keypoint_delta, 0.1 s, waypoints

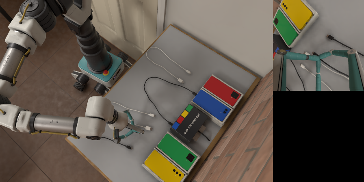R -62 942 169, 38 92 -11, -84 39 37, 0, tips 0 -3 165, 7 2 166, -7 3 168. Camera 955, -6 93 36, 100 6 0

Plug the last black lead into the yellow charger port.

R520495511500499501500499501t500502499i492498496m509496495
